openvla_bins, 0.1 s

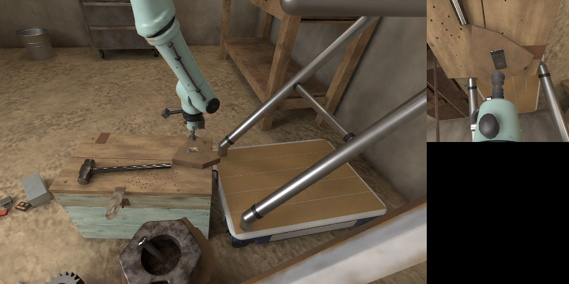R -76 -12 820, -5 75 66, -19 -65 73, 40. Camera 975, 5 -75 -66

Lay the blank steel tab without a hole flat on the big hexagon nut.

128 131 132 128 128 128 255
